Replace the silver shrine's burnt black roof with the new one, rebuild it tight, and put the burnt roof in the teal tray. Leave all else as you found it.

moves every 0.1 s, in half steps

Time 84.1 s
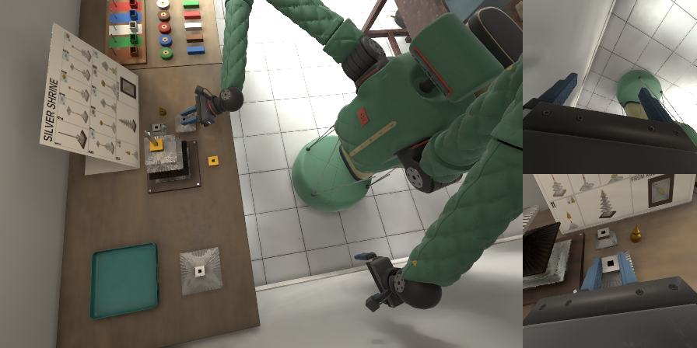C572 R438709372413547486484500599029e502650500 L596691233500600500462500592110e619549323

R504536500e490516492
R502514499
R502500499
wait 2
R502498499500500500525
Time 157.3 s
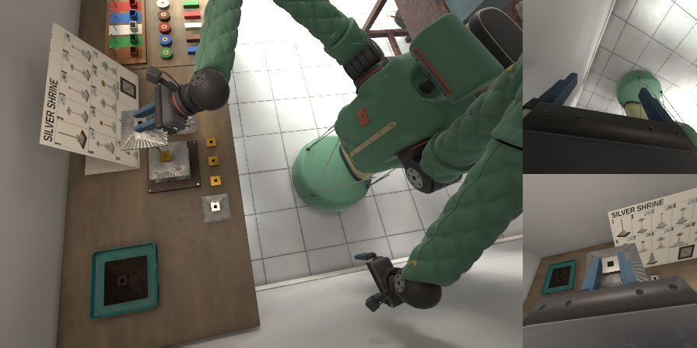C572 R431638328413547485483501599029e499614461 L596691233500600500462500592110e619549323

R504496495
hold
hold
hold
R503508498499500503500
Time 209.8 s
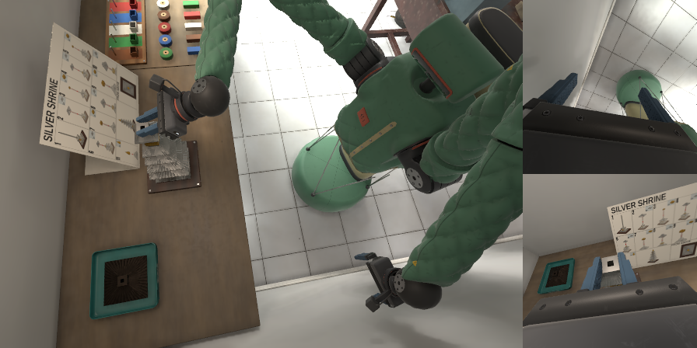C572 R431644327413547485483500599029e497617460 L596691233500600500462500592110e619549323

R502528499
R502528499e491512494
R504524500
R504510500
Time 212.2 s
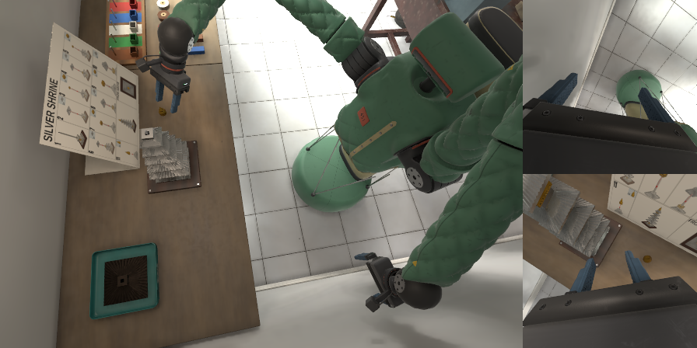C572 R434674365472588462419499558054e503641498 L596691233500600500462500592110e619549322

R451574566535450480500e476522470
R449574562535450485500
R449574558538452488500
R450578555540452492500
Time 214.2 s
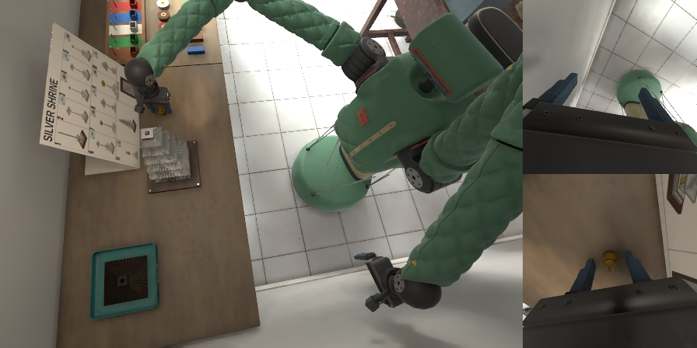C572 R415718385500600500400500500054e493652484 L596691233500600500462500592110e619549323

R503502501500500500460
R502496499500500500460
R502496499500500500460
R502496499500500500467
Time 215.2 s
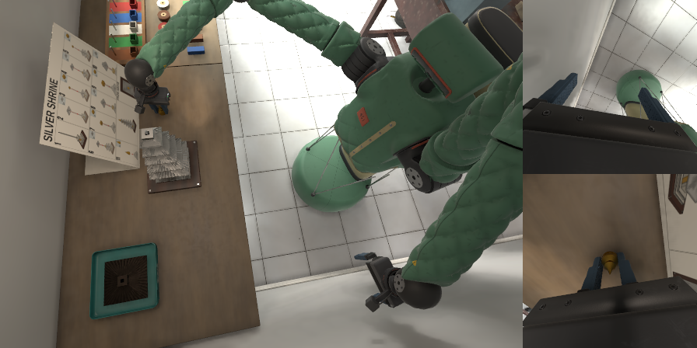C572 R415716385500600500400500500028e493652484 L596691233500600500462500592110e619549323

R506428491498474501500e499476487
R513414483500452500500e500468481
R518402472501440502500
R520402464501434502500
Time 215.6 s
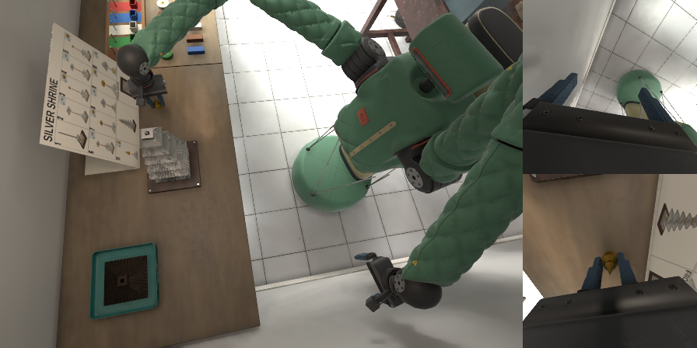C572 R417699381499600500406499465028e494646483 L596691233500600500462500592110e619549323

R521402458500432500500
R522406456502432499500
R523406450502432499500
R524408447500434500500e492468449
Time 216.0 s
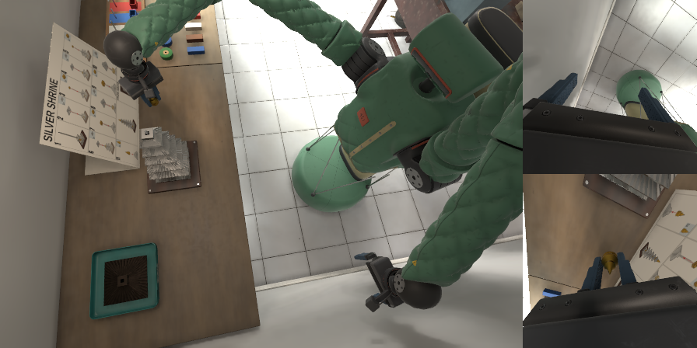C572 R421679371500600500435500424028e493640476 L596691233500600500462500592110e619549323

R524408445500432500500e492466446
R526410444500432500500e492470441
R525414437500432500500e490474435
R524418436500432500500e490476431
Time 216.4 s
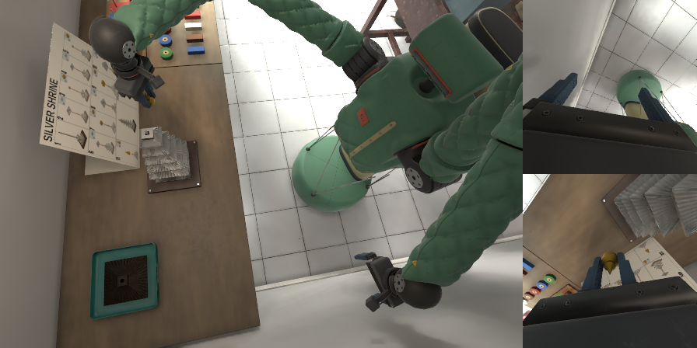C572 R426663361500600500474500403028e492632465 L596691233500600500462500592110e619550323

R523420431500432500500e491476425
R523424427500432500500e492478420
R524430421501432502500e493480413
R522438415501432502500e494480407
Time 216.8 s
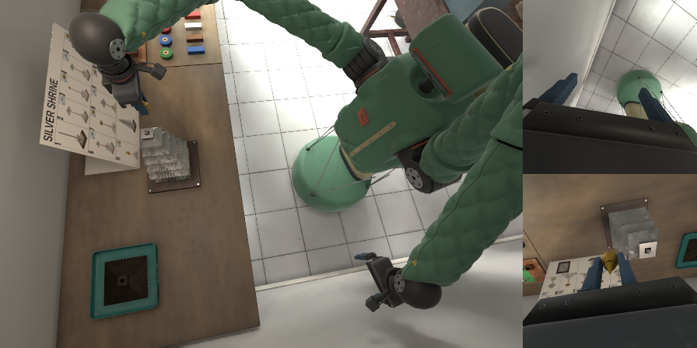C572 R430646343500600500531500405028e491626450 L596691233500600500462500592110e619550323

R520458415500438500500
R516476419500444500500
R511500441500456500500
R506514468498472501500
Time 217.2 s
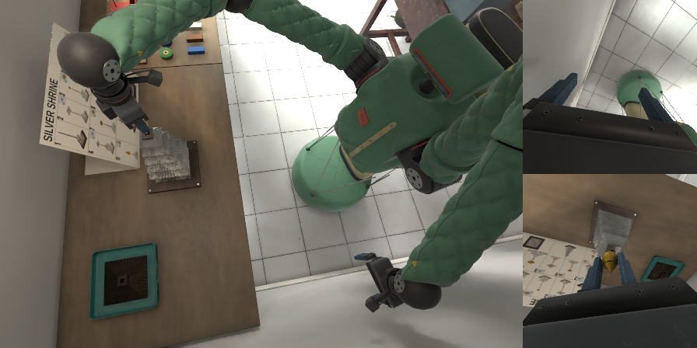C572 R433643328500600500563500422028e490624435 L596691233500600500462500592110e619549323

R504512488498486501500
hold
hold
hold
hold
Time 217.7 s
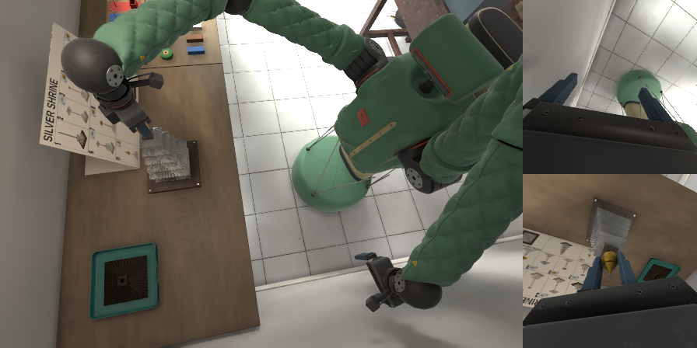C572 R433644327500600500566500425028e490625435 L596691233500600500462500592110e619549323

hold
R503500501
R504504502
R504508502
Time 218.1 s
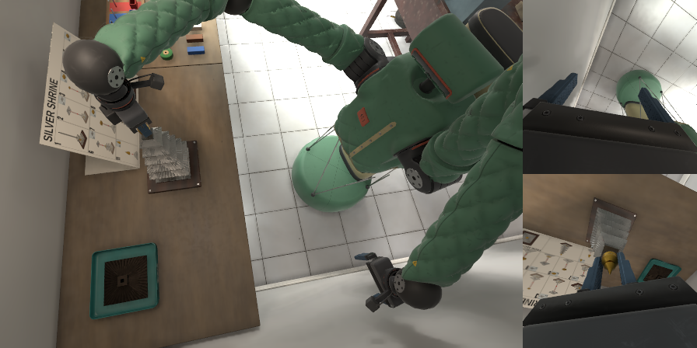C572 R433646328500600500566500425028e490626435 L596691233500600500462500592110e619549323

R503512501
R502514499
R502512499
R502506499
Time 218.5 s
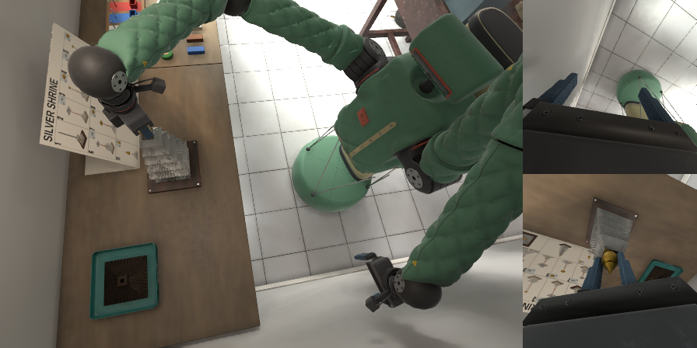C572 R433649328500600500566500425028e489627436 L596691233500600500462500592110e619549323

hold
hold
R504500500500528500500
R504500500500558500500e501496490
R503500498500584500500
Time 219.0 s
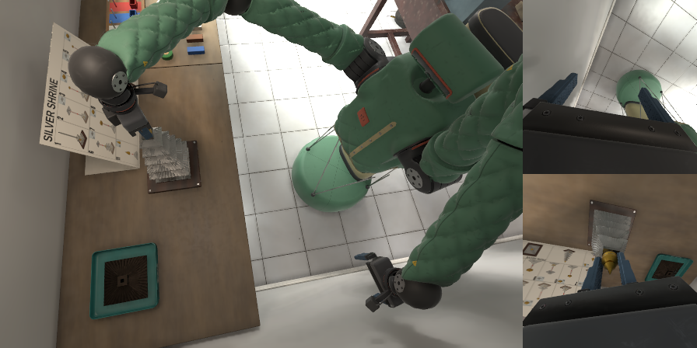C572 R433649328500600500550500413028e489626436 L596691233500600500462500592110e619549323

R503500498500602500500e504488488
R503500498500612500500
R503500498500612500500
R503500498500614500500e507486489
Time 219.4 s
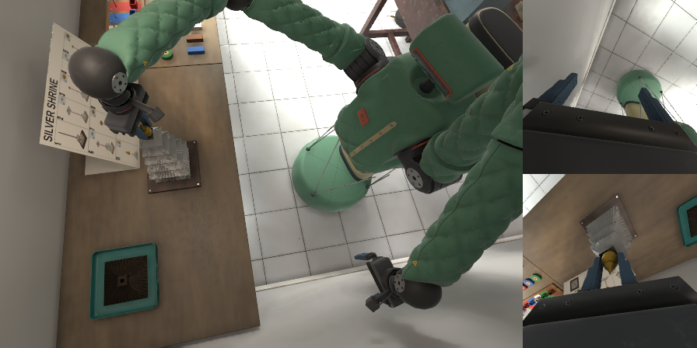C572 R433649328500600500474500403028e491623436 L596691233500600500462500592110e619549323

R503500498500614500500
R503500498500614500500
R503500498500616500500e506484487
R503500498500614500500
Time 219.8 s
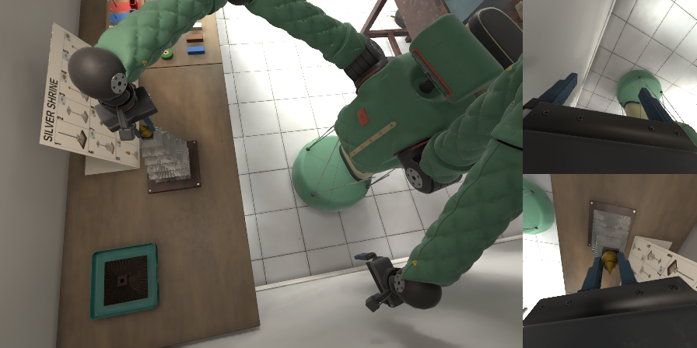C572 R433649327500600500411500455028e493618436 L596691233500600500462500592110e619549323

R503500498500614500500
R503500498500612500500e509484485
R503500498500612500500
R503500498500614500500
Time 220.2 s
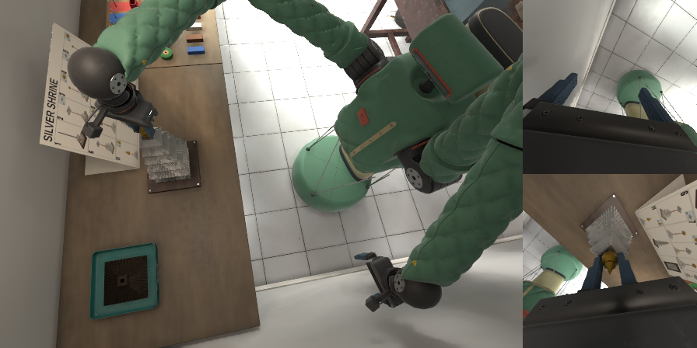C572 R433649327500600500406500535028e496613435 L596691233500600500462500592110e619550323

R503498498500616500500e511480484
R503498498500614500500
R503498498500612500500
R503498498500614500500e513478483
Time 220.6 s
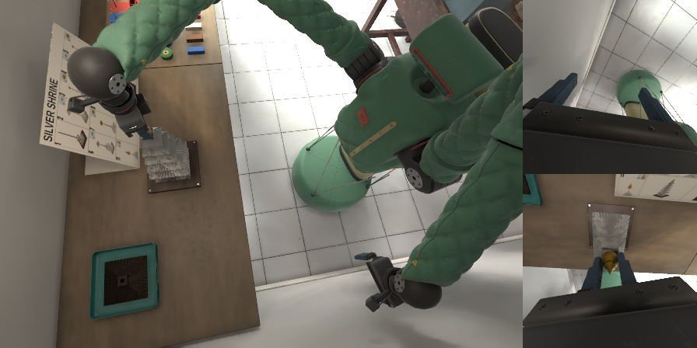C572 R432649328500600500455500589028e499607434 L596691233500600500462500592110e619550323

R503498498500612500500
R504498500500612500500
R504498500500614500500e515478479
R504498500500612500500
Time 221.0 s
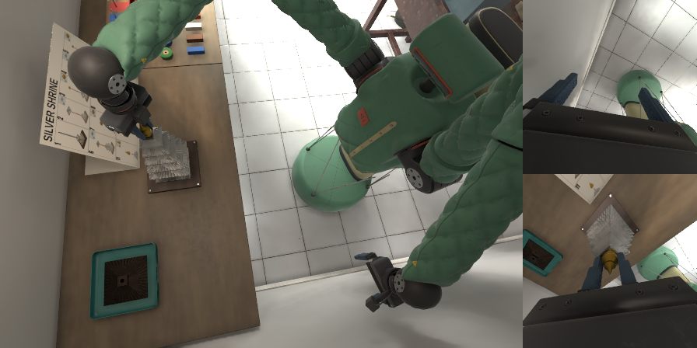C572 R432649328500600500545500589028e503600433 L596691233500600500462500592110e619549323

R503498498500614500500
R504498500500612500500e520476471
R504498500500608500500
R504498500500592500500e498502482
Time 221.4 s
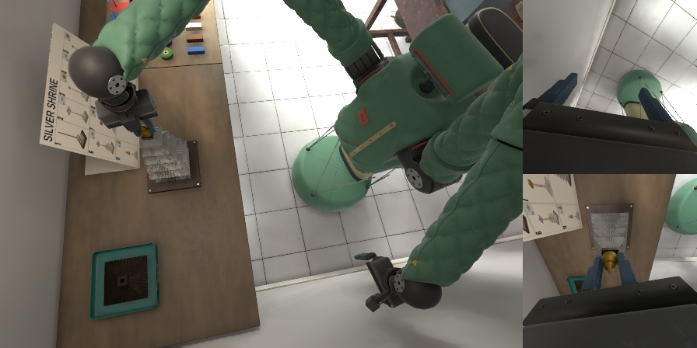C572 R433649328500600499593500536028e509593430 L596691233500600500462500592110e619550323

R504498500500572500510
R504498500500540500500
hold
R503496501500502500500
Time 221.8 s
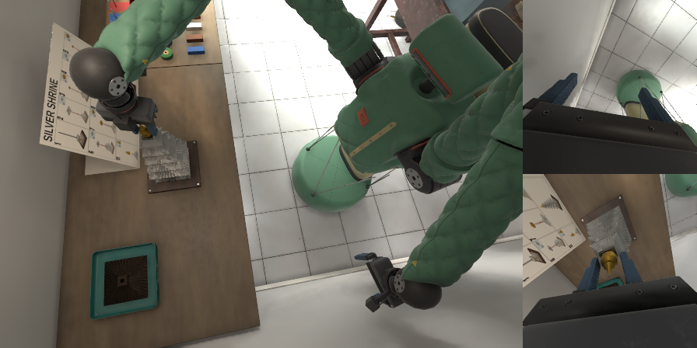C572 R433649328500600500600500493038e509593429 L596691233500600500462500592110e619550324

hold
hold
hold
hold
R502496499500472500500
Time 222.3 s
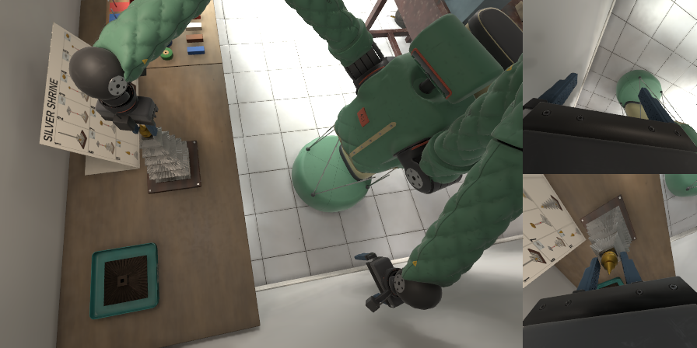C572 R433649328500600500600500495038e509593430 L596691233500600500462500592110e619550324

R502498499500442500500
R503498501500416500500
R503498501500400500500
R503496501500390500500
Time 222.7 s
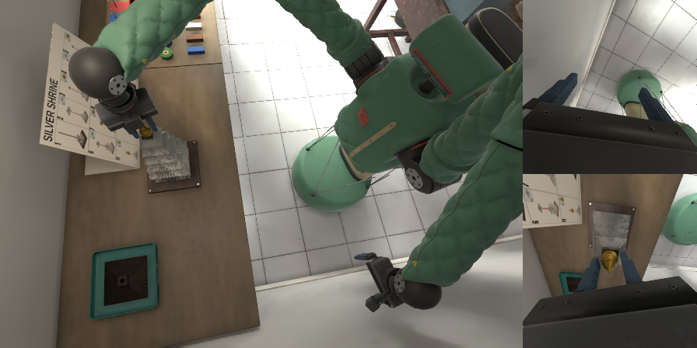C572 R433649327500600500582500557038e505598432 L596691233500600500462500592110e619550323

R503498501500388500500
R503498501500386500500
R503498501500386500500e476536496
R502498499500388500500
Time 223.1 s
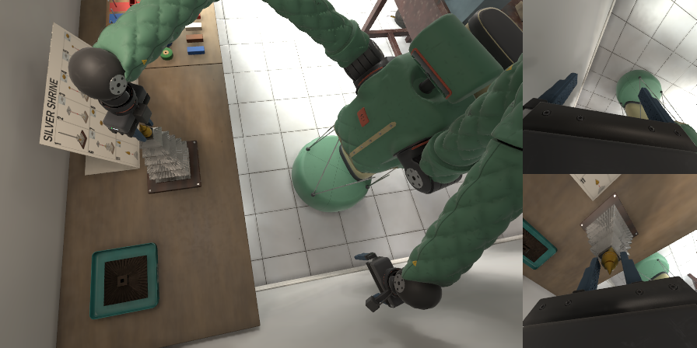C572 R433649328501600500513500599038e500605434 L596691233500600500462500592110e619550323

R504496500500388500500
R503498501500388500500
R502496499498386501500e481532493
R502498499498386501500
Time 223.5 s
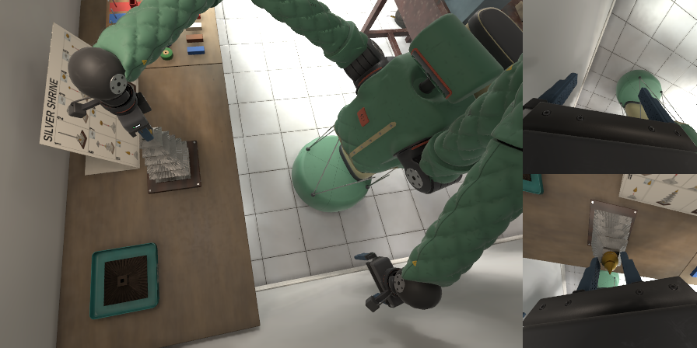C572 R433649327500600500435500576038e497611436 L596691233500600500462500592110e619549323

R504496500500386500500
R504498500500388500500
R502498499500386500500e483530487
R501496502501386502500
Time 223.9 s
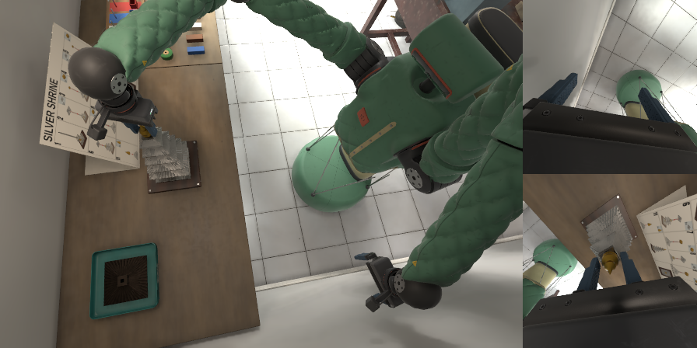C572 R433649328500600500400500502038e494617436 L596691233500600500462500592110e619549323

R504496500500386500500
R503498498500388500500e486528485
R502498499500388500500
R502496499500388500500
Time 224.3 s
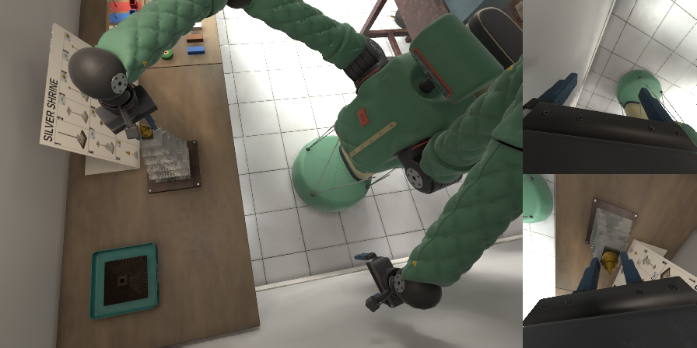C572 R433649328500600500431500428038e491621436 L596691233500600500462500592110e619549323

R503498501500388500500
R504498500501388502500e489524486
R503496498501388502500
R503496498500386500500
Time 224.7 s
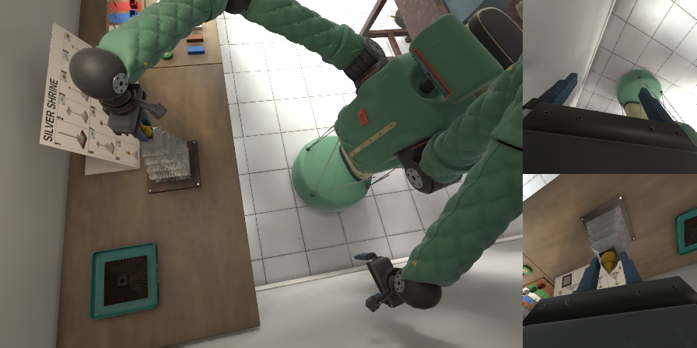C572 R433649327500600500507500400038e490626436 L596691233500600500462500592110e619549323

R503498501502390499500e490522485
R503498501500406500500
R502496499500430500462
R502498499500460500500
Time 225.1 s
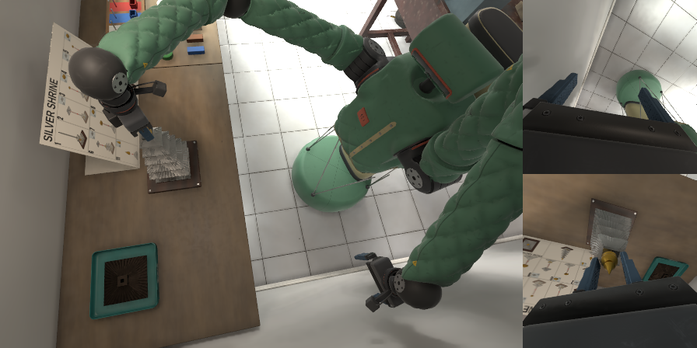C572 R433649327500600500564500423037e488629436 L596691233500600500462500592110e619549323

R504496500500488500500
R504496500500524500500
R504496500500556500500e504486488
R506496499500584500500e515462490
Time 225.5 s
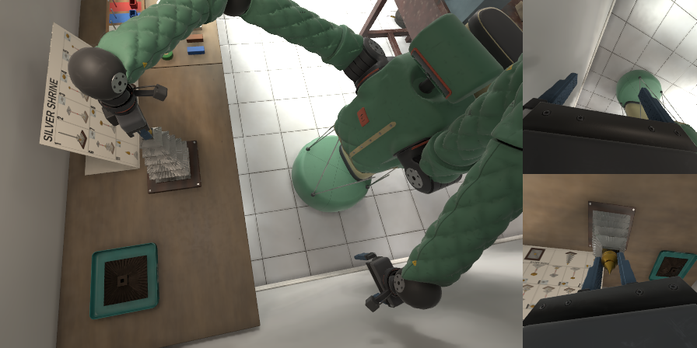C572 R432649328500600500542500409027e489627436 L596691233500600500462500592110e619549323

R506496499500602500500
R506496499500610500500e509476487
R503496498500614500500
R503496498500614500500
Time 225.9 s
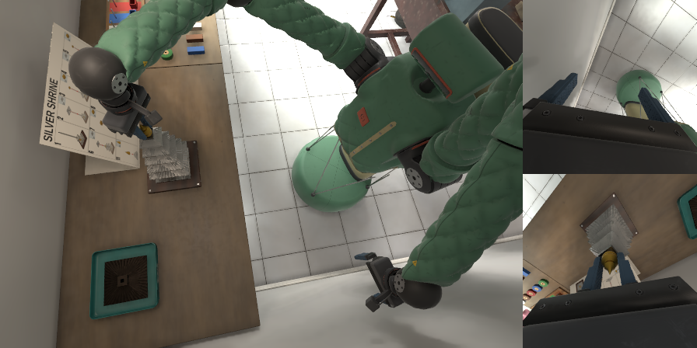C572 R433649328500600500464500407027e492620436 L596691233500600500462500592110e619549323

R503496498500616500500e508484486
R505496497500614500500
R505496497500614500500e509482485
R503496498500612500500
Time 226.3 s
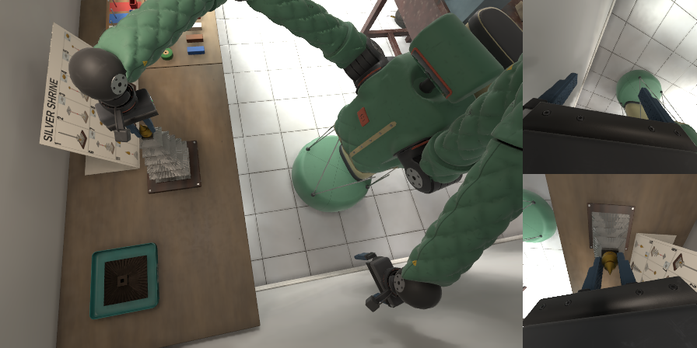C572 R433649327500600500406500465027e494615436 L596691233500600500462500592110e619549323

R503496498500612500500e509482485
R504496500500612500500
R504496500500614500500
R504496500500614500500e513480483
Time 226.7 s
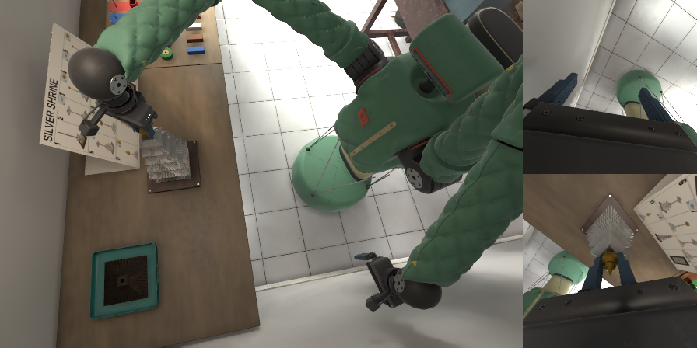C572 R432649327500600500411500547026e497610435 L596691233500600500462500592110e619549323

R504496500500612500500
R504496500500604500500e504494483
R506498499500600500500
R506498499500602500500
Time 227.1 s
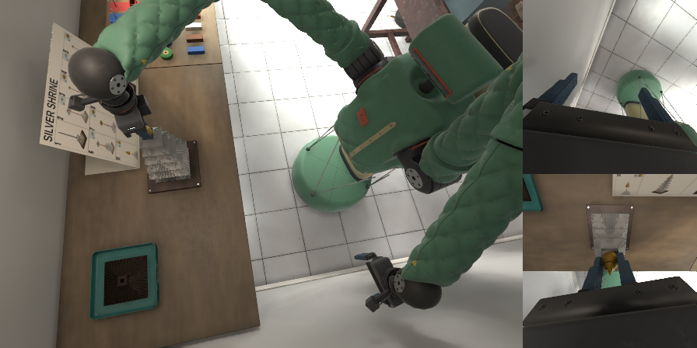C572 R432649328500600500469500595026e500606435 L596691233500600500462500592110e619550324

R506498499500608500500
R506498499500612500500e514476477
R506498499500614500500
R505498497500614500500
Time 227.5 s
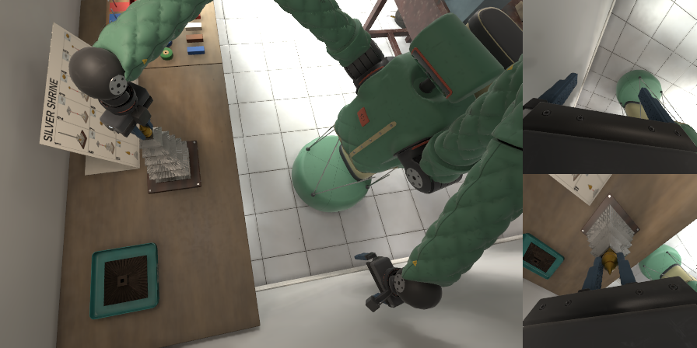C572 R432649328500600500549500587026e504599433 L596691233500600500462500592110e619549323

R505498497500614500500
R505498497500614500500e520476468
R505498497500614500500
R505498497500600500500e503496479
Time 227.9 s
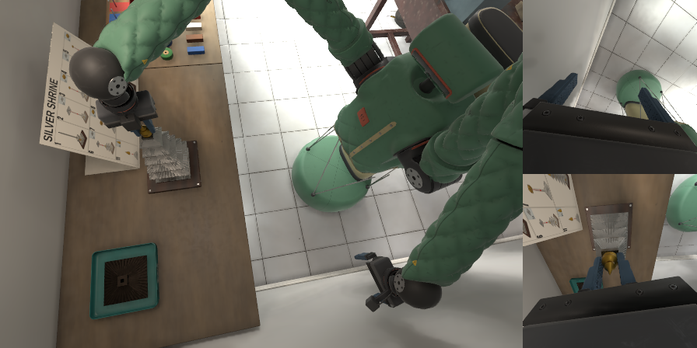C572 R433649328500600500597500523026e509593429 L596691233500600500462500592110e619550323

R505498497500580500511e484518493
R505498497500548500500
R503498498500520500500
hold
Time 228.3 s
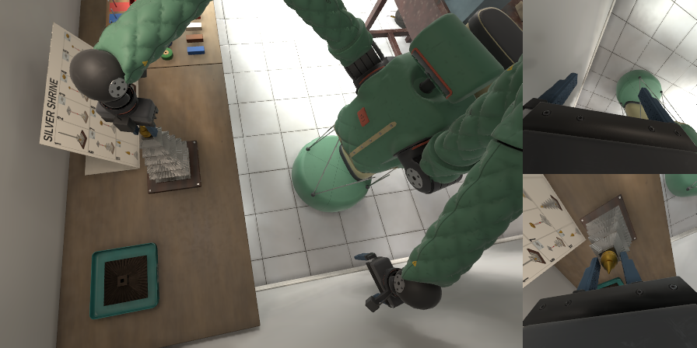C572 R433650327500600500600500493037e509593429 L596691233500600500462500592110e619549323

hold
R503496501
hold
R502498499500498500500
R502498499500480500500
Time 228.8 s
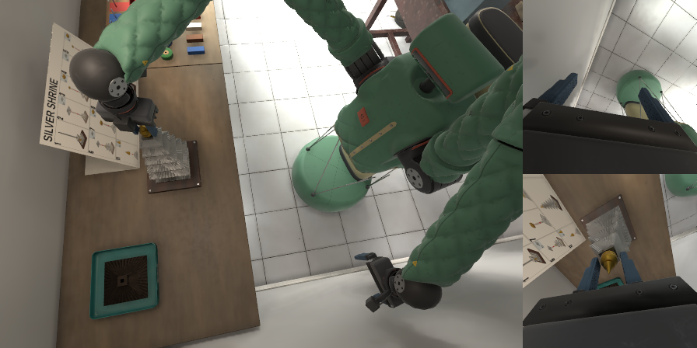C572 R433649327500600500600500493037e509593429 L596691233500600500462500592110e619549323

R503496501500454500500
R503496501500426500500
R501498502500404500500
R503498501500390500500
